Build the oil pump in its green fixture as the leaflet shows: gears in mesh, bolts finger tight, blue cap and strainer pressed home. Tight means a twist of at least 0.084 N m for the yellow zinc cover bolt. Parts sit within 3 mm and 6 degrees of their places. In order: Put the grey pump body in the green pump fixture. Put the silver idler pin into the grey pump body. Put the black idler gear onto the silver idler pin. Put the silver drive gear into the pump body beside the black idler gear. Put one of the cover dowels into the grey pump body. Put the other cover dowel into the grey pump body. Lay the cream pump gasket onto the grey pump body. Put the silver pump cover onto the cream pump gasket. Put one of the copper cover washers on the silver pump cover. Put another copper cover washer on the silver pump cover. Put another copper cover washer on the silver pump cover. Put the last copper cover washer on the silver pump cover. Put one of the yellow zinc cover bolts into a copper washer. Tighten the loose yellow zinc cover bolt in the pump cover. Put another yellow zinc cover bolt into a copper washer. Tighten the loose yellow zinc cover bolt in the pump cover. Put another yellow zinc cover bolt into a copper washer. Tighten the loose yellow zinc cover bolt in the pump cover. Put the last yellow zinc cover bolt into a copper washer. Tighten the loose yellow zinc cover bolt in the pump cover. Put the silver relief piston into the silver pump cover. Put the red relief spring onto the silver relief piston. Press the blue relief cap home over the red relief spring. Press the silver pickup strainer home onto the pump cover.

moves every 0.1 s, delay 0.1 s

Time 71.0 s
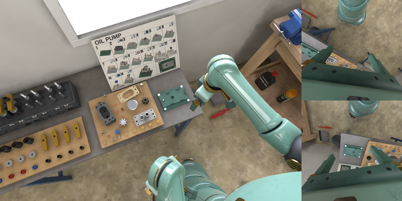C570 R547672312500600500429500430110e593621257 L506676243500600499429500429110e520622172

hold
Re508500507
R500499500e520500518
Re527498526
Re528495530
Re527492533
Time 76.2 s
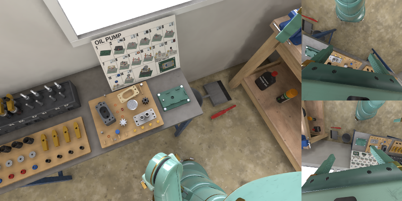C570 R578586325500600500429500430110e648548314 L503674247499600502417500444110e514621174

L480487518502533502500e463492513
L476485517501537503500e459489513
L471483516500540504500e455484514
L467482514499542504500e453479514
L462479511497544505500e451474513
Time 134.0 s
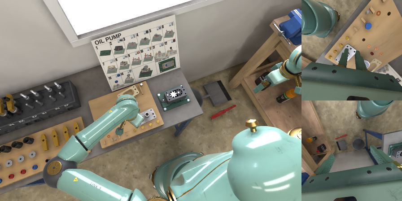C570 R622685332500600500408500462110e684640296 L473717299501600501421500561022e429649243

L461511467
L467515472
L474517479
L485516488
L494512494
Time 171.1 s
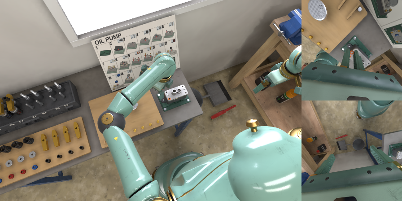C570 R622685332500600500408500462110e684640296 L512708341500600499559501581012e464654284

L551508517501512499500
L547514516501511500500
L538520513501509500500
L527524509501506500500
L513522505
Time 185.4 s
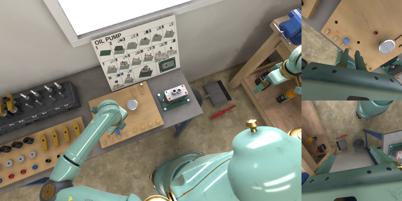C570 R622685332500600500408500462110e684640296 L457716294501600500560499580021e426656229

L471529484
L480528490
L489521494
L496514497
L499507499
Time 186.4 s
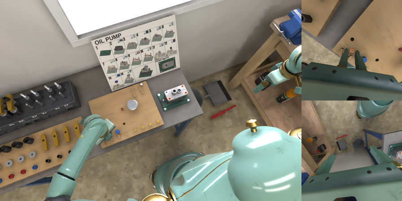C570 R622685332500600500408500462110e684640296 L443732286500600500562500579021e425660218

L501505500
L501506500
L500505500
L500504500
L500503500
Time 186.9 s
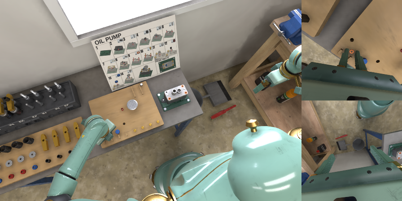C570 R622685332500600500408500462110e684640296 L443735286500600500562500579021e426661219

hold
hold
L500501499500499500489
hold
L500501500500500500500
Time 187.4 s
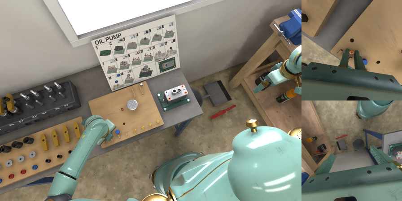C570 R622685332500600500408500462110e684640296 L443735286500600500561500579013e426661219

hold
hold
L500501500500500500497
L500501500500500500497
L500501500500500500497
L500501500500500500497
L500501500500500500497
L500501500500500500505
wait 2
L501494500
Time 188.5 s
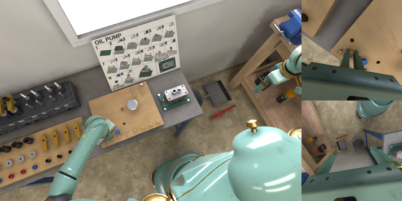C570 R622685332500600500408500462110e684640296 L443735286500600500561500579013e426661219

L504485502
L512476509500502500500
L522471516500503500500
L531473522500504500500
L536478526500505500500
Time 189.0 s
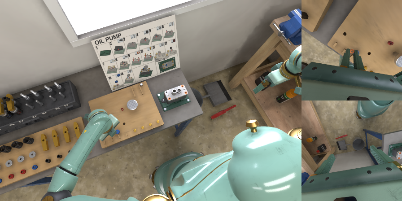C570 R622685332500600500408500462110e684640296 L450725291500600501563500577013e426660222

L539483528500505500500
L540487529500506500500
L541492529500506500500
L542494530500505500500
L542497530500505499500
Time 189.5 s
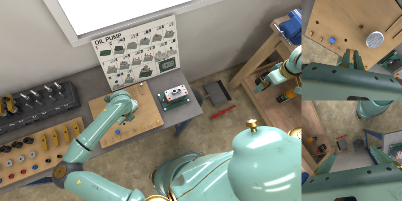C570 R622685332500600500408500462110e684640296 L471718307500600500571500570013e431660244

L542498530501506499500
L541499530501506500500
L542499530501506500500
L541500529501506500500
L541500530501506500500
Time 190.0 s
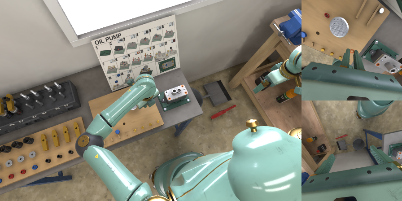C570 R622685332500600500408500462110e684640296 L493717324500600500578500562013e445662267

L541500530501505500500
L540501529501505499500
L535503525501505499500
L527506520501504500500
L516508512501502500500
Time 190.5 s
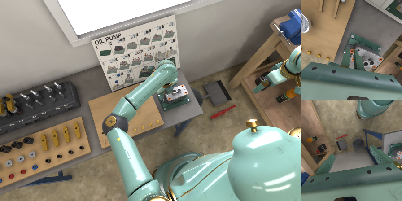C570 R622685332500600500408500462110e684640296 L513718339500600499584500554013e465662283

L508508506
L502505502
hold
hold
hold
L500501499
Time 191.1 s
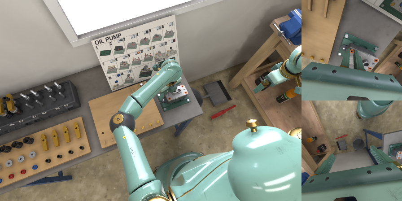C570 R622685332500600500408500462110e684640296 L517721342500600500584500554013e471664285

L500502497
L500502497
L500502498
L500502499
hold
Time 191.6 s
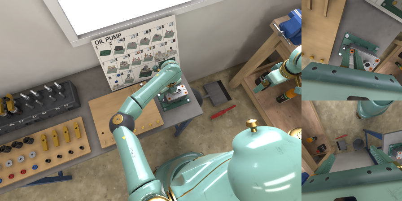C570 R622685332500600500408500462110e684640296 L517722341500600500584500554013e471665285

hold
L500500500500500500514
L500500500500500500507
hold
hold
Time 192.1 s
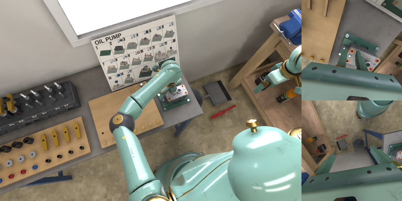C570 R622685332500600500408500462110e684640296 L517722341501600500584500554019e471665285

hold
hold
L500493499
L499487497500497500500
L496486490500484500500
L494489482500470500500
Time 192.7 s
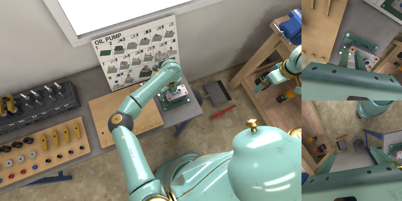C570 R622685332500600500408500462110e684640296 L516719340501600500582500558019e470663285

L492493477500462500500
L491497475500458500505
L490499474499457500500
L491500474499457500497
L492503474499458500500
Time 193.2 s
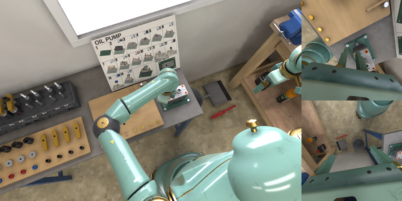C570 R622685332500600500408500462110e684640296 L512716328500600501523499597024e459657280

L491504474500457500500
L491506474500457499500
L491508474499457499500
L491511475499458500500
L491514476499460500500
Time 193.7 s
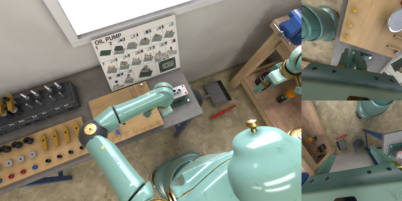C570 R622685332500600500408500462110e684640296 L508720314500600501446500584022e450653274

L493517479499466500500
L495520482499473500500
L497517489500483500500
L499511495500492500500
L499505499
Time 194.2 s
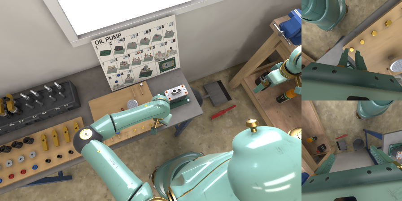C570 R622685332500600500408500462110e684640296 L505729305500600500412500548022e445655269

hold
L500500500
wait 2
L501505500
L501510500500501499500
L501511500
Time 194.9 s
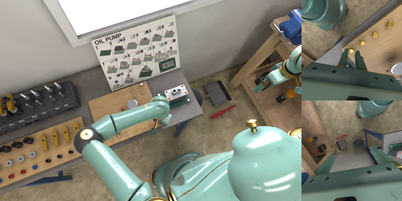C570 R622685332500600500408500462110e684640296 L505731305500600500412500547022e446656269

L500508500
L500504500
hold
hold
L500500499500500500485
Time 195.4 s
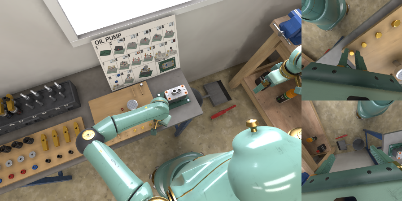C570 R622685332500600500408500462110e684640296 L505734305501600500412501548022e446659269

hold
hold
hold
hold
hold
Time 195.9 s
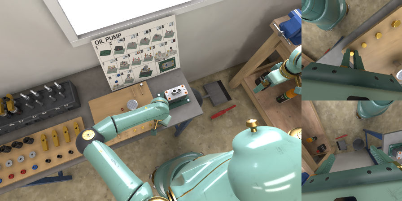C570 R622685332500600500408500462110e684640296 L505734305501600500412501548012e446659269

L500491500
L500481500
L501467501500499500500
L503457504500495500500
L510459518500480500500
